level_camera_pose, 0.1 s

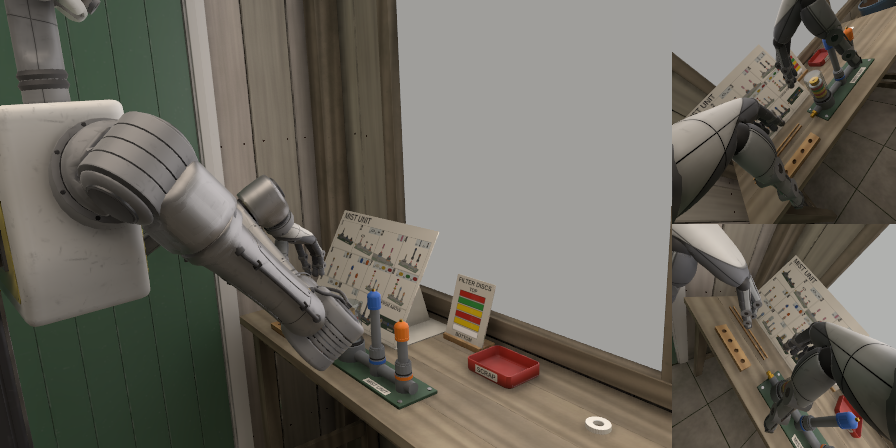R -116 379 1192, 0 100 1, 51 -1 86, 104, tips 9 -10 133, 25 112 135, 6 113 135, -11 113 131. L -226 400 1297, 6 100 1, -99 6 -16, 104, tips 9 10 133, 25 -112 135, 6 -113 135, -11 -113 131. Base. Camera 585, -1 21 98, 100 7 0
R471595548500600501551499586104t500500500i500500500m500500500r500500500 L444600574506600501401506484104t500500500i500500500m500500500r500500500 B500500500

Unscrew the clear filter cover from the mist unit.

R472596549500600500551500586104 L445601575505600500401505484104 B538501466
